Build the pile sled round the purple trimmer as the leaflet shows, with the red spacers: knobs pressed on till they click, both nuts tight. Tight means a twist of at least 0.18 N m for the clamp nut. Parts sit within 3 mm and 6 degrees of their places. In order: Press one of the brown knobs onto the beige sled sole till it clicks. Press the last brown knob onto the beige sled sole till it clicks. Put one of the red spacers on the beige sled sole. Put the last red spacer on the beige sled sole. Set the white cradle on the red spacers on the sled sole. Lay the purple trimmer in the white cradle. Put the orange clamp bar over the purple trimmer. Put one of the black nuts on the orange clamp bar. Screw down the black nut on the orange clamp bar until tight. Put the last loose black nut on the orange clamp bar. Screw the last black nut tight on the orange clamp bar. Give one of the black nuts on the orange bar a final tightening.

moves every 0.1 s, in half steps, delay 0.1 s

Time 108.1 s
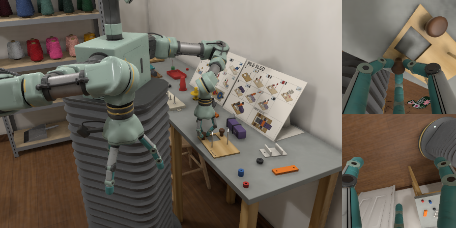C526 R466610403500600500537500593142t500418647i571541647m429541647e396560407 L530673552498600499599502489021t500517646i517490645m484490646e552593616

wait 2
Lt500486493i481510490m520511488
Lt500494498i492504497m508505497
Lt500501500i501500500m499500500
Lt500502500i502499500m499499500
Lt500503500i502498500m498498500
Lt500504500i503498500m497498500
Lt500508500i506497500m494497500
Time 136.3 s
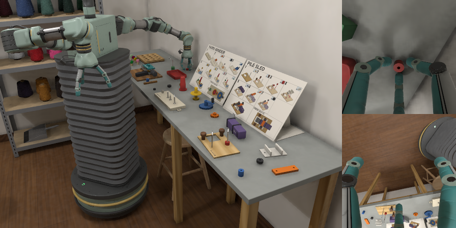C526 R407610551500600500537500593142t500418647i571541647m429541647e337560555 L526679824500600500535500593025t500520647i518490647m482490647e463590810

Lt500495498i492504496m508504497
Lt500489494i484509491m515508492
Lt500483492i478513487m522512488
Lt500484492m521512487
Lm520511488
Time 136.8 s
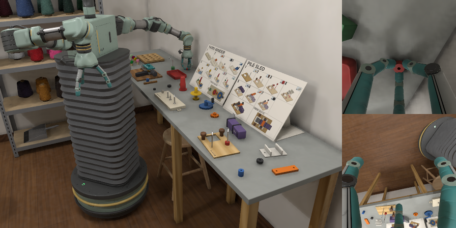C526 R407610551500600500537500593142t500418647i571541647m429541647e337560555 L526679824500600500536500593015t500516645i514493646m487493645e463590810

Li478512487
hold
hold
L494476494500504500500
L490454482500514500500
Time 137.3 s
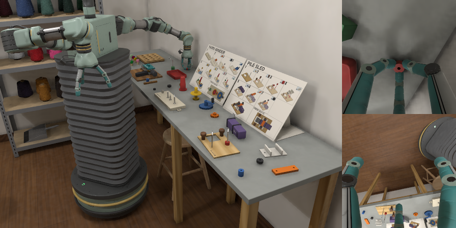C526 R407610551500600500537500593142t500418647i571541647m429541647e337560555 L525678824500600500536500593015t500516645i514493646m487493645e463589811

L478436450500536500500
L463428415500562500500
L451430383500584500500
L444434367500596500500m521509488
L442438361500602500500
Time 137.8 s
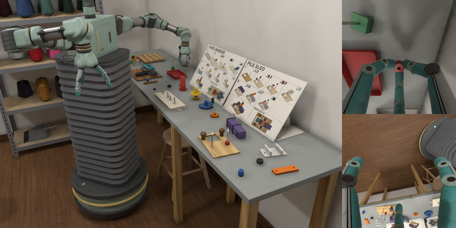C526 R406610551500600500537500593142t500418647i571541647m429541647e337560555 L519666808500600500569500572015t500516645i514492646m487493645e454583818

L441438357498604501500
L441440357498604501500
L441440357498604501500
L441440357500604500500
L441440359500602500500
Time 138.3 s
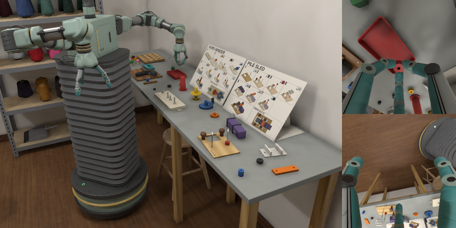C526 R407610551500600500537500593142t500418647i571541647m429541647e337560555 L508655780500600500599500510015t500516645i514493646m487493646e451581820

L444444369500596500500
Re502500499 L452450385499586503500e542484472
L462462411499566503500
L473472439499546503500
L484484467
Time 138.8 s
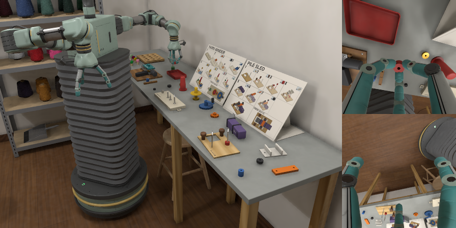C526 R407610551500600500537500593142t500418647i571541647m429541647e337560554 L499646759500600500590500457015t500516645i514493646m487493646e458579815

L489492487498512501500
L495496497
Lt500486493i478513485
hold
hold
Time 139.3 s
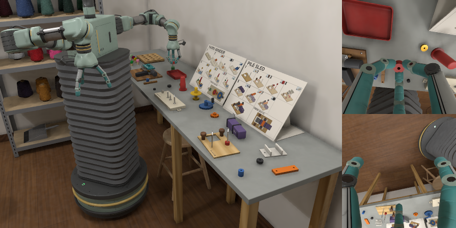C526 R406610551500600500537500593142t500418647i571541647m429541647e337560555 L498645757500600500588500452015t500516645i514493646m487493645e458578815

hold
hold
hold
L499500503
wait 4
B501499500
B504496500
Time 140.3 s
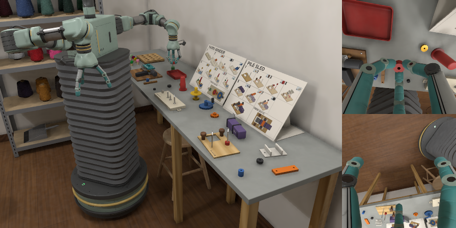C526 R407610551500600500537500593142t500418647i571541647m429541647e337560554 L498645757500600500588500452015t500516645i514493646m487493645e458578815

B509491500
B515485500
L500496494 B520480500
L500496492502500499500 B525475500
B529470500
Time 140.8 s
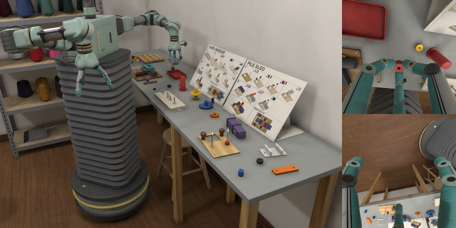C526 R410610543500600500537500593142t500418647i571541647m429541647e341560544 L502646749500600499588500452015t500516645i514493646m487493645e463578804

B534466500
B538462500
B542458500
B545455500
B548452500
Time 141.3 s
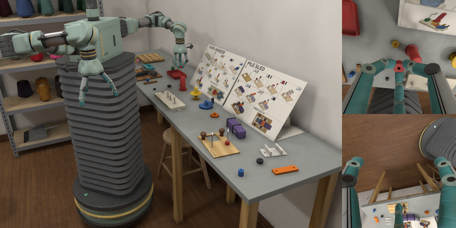C526 R420610520500600500537500593142t500418647i571541647m429541647e352560519 L512646725500600500588500452015t500516645i514493646m487493645e474578780

B550449500
B553446500
B555445500
B556444500
B556444500
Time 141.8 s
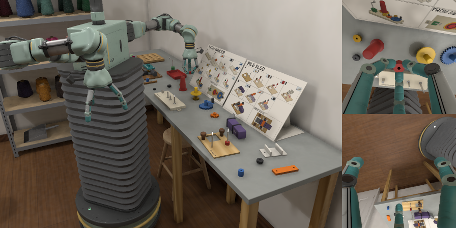C526 R434610486500600500537500593142t500418647i571541647m429541647e366560485 L526645691500600500588500452015t500516645i514493646m487493645e488578745

B556443500
B556444500
B555444500
B554446500
L499498503t501486494i477512485m521509488 B552447500
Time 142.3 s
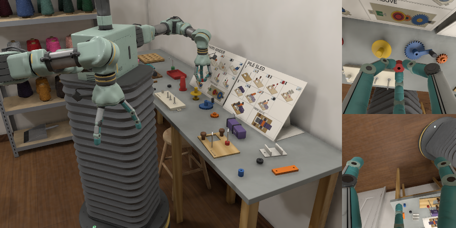C526 R450610449500600500537500593142t500418647i571541647m429541647e381561449 L541645655500600500588500452015t500516645i514493646m487493645e503578710

B550450500
B548452500
B545456500
B541459500
B536463500
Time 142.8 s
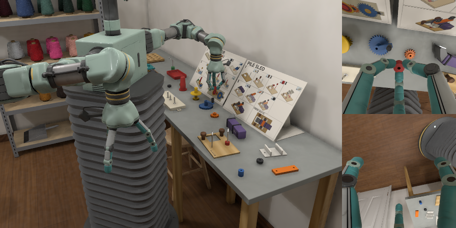C526 R463611418500600501537500593142t500418647i571541647m429541647e394561419 L555645624500600500588500452015t500516646i514493646m487493646e516578680

B532467500
B528472500
B524477500
B519482500
B513487500
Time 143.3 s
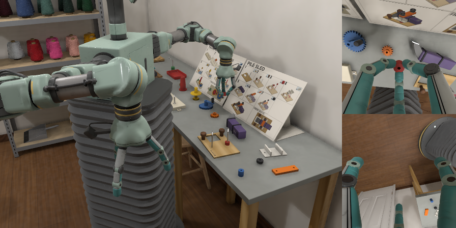C526 R471610399500600501537500593142t500418647i571541647m429541647e402561402 L563645605500600500588500452015t500516646i514493646m487493646e523578662

B508492500
hold
hold
hold
hold
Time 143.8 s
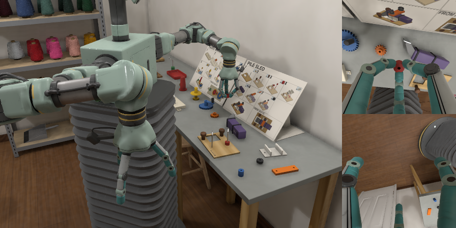C526 R473610396500600500537500593142t500418647i571541647m429541647e403561399 L564645602500600500588500452015t500516646i514493646m487493646e524578660

hold
hold
hold
Lt501486493m520508488
hold
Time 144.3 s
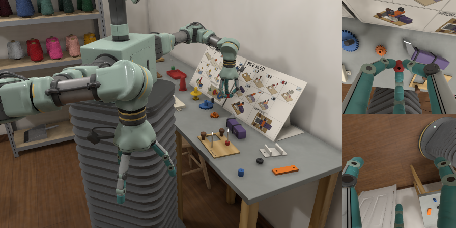C526 R473610396500600500537500593142t500418647i571541647m429541647e403560399 L564645601500600500588500452015t500516646i514493646m487493646e525578659

hold
hold
hold
L493498485500510500500
L485498467500524500500
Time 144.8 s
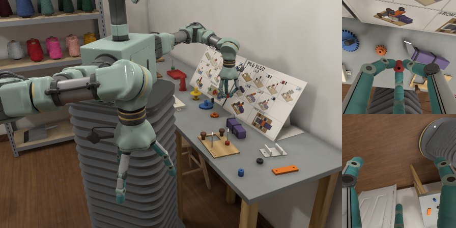C526 R473610396500600500537500593142t500418647i571541647m429541647e403560399 L564645601500600500588500452015t500516646i514493646m487493646e525578659

L470500432500550500500
L458500400500574500500
L447500372500594500500
L443500357500604500500
L439500351498606501500e601488387
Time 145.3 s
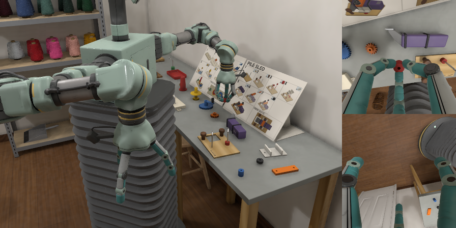C526 R473610396500600500537500593142t500418647i571541647m429541647e403560399 L557646583500600500556500417015t500516646i514493646m487493646e537578649

L439500351498608501500
L437500352498608501500
L437502352498610501500
L437502352498608501500
L441506357498606501500
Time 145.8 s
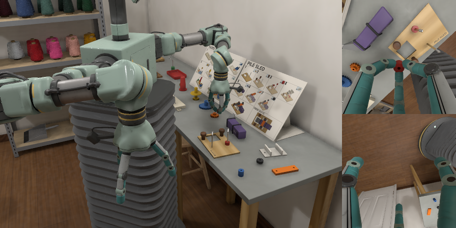C526 R473610396500600500537500593142t500418647i571541647m429541647e403560399 L545646553500600500485500401015t500516646i514493646m487493646e555575622

L447516376497590499500
L457528402497572499500
L473534439498546501500
L485532471498526501500
L495522491
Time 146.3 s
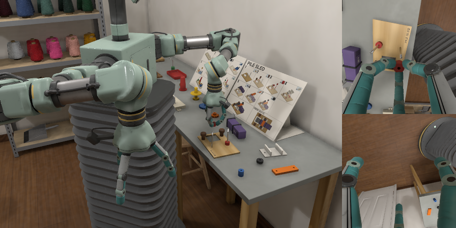C526 R473610395500600500537500593142t500418647i571541647m429541647e403560399 L537651534500600500442500418015t500516646i514493646m487493646e562577599

hold
hold
hold
hold
L499498503
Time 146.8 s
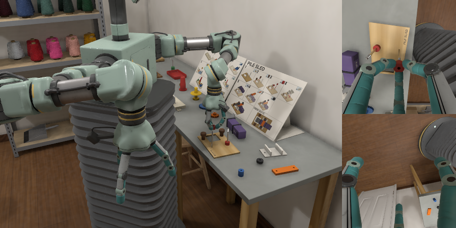C526 R473610396500600500537500593142t500418647i571541647m429541647e403560399 L537653534500600499441499419015t500516646i514493646m487493646e562578598

L499500503
L499504503
L497508503
L497510503
L497512503
L499512503
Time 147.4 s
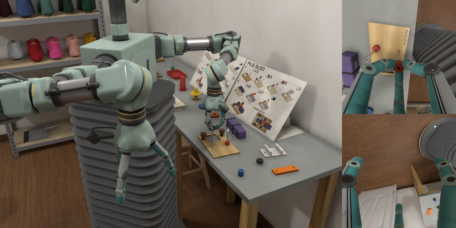C526 R473610396500600500537500593142t500418647i571541647m429541647e403560399 L537654534500600499441499419015t500516646i514493646m487493646e562579598

L499514503
L499514503
L499514503
L499510503
hold
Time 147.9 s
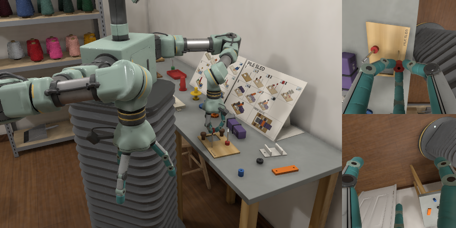C526 R473610396500600500537500593142t500418647i571541647m429541647e403560399 L537658534500600499441499419015t500516646i514493646m487493646e562581598

hold
hold
hold
L499504503
L499512503
L499528503
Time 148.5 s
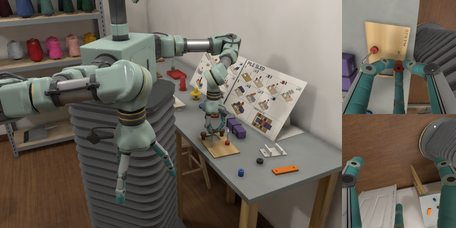C526 R473610396500600500537500593142t500418647i571541647m429541647e403560399 L537659534500600499441499419015t500516646i514493646m487493646e562582598

L499542503
L499554503t501486493i476512484
L501562502t501486493
L499564503t501486493
L499564503t501486493m520509489
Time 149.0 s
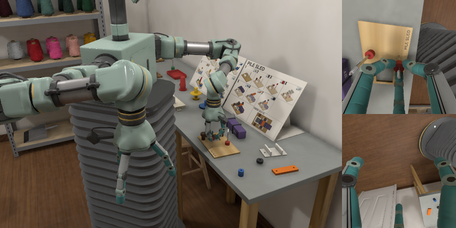C526 R473610396500600500537500593142t500418647i571541647m429541647e403560399 L537669534500600499441499419015t500516646i514493646m487493646e562589597

L499552503t501486493
L499540503t501486493
Lt501486493m520509488
L499510503t501490495i482509489m515507492
Lt500496499i494503497m505502498
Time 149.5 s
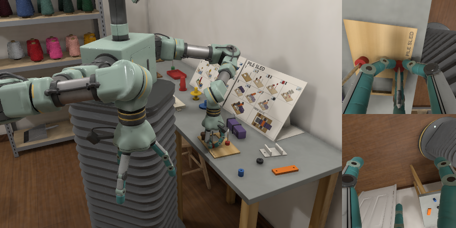C526 R473610396500600500537500593142t500418647i571541647m429541647e403560399 L537677534500600499441499419015t500516646i513492646m487493646e561594596

Lt500501500i501500500m499500500
Lt500502500i502499500m498499500
Lt500503500i502499500m498498500
Lt500504500i503498500m497498500
Lt500505500i505497500m495497500
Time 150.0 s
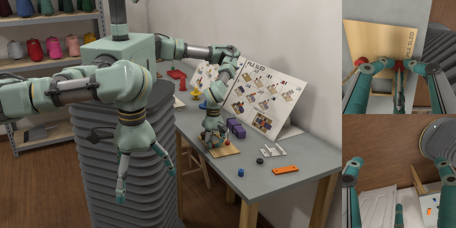C526 R473610396500600500537500593142t500418647i571541647m429541647e403560399 L537677534500600499441499419022t500520647i516491646m484491646e561594596

Lm496497500
Lm497498500
Lt500501500
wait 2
L499482503
L499460503
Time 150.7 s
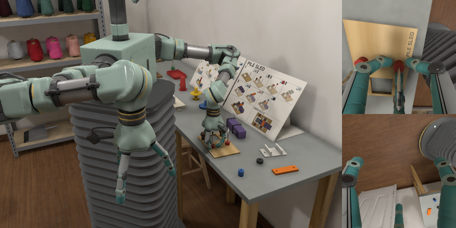C526 R473610396500600500537500593142t500418647i571541647m429541647e403560399 L537677534500600499441499419031t500524647i521488646m480488646e561594596

L499420503
L499388503
L509370501500502500500
L521374500500508500500
L547402496500518500500
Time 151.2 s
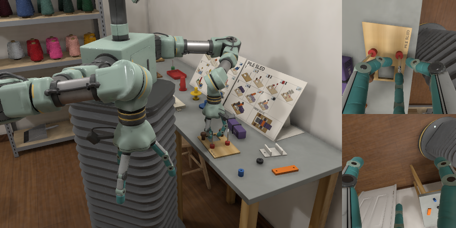C526 R473610396500600500537500593142t500418647i571541647m429541647e403560399 L538658534500600499440499420031t500524647i521488646m480488646e562581598

L573438492500530500500t500501500i501499500m499499500
L605482488502542499500
L629516485502552499500t500501500
L645538482500558500500
L651548480500560500500
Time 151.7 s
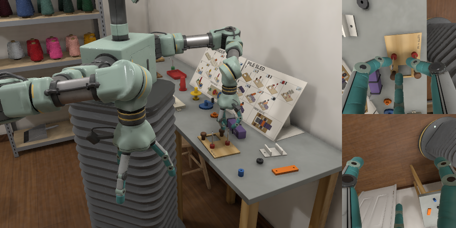C526 R473610396500600500537500593142t500418647i571541647m429541647e403560399 L558653531500600500421500439034t500525647i522487646m479488646e562574599

L653552481500560500500
L652550482499560498500
L641548483499558498500
L627542485499552498500
L598532490499540498500
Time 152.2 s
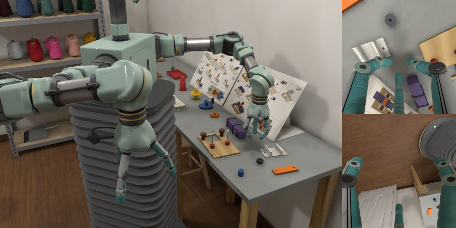C526 R473610396500600500537500593142t500418647i571541647m429541647e403561399 L587663527499600500404499474034t500525647i522487646m479488646e563579588

L567522494499528498500
L537510497499516496500
hold
L504498501499504498500
hold
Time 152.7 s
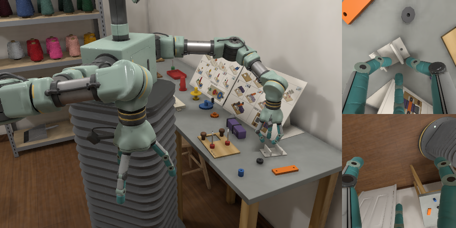C526 R473610396500600500537500593142t500418647i571541647m429541647e403561399 L596666525500600500401500486034t500525647i522487646m479488646e563582583

L499498503
hold
L497506503
L497518505
L497536505
L497550505
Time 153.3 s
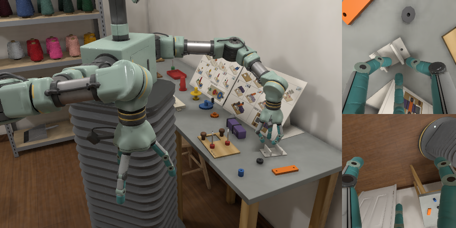C526 R473610396500600500537500593142t500418647i571541647m429541647e403561399 L596668525500600500401500486034t500525647i522487646m479488646e563583583

L497552503
L499542503
L499526503
hold
hold
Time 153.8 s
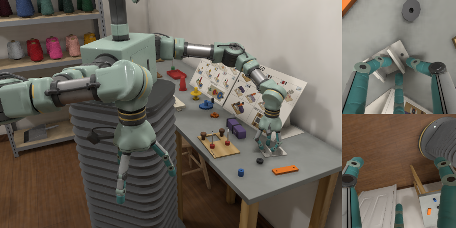C526 R473610396500600500537500593142t500418647i571541647m429541647e403561399 L596677526500600500401500486034t500525647i522487646m479488646e562589581

hold
Lt500496500i497502500m503502500
Lt500495500i496502500m504502500
Lt500495500i496502500m504502500
Lt500495500i496502500m504503500
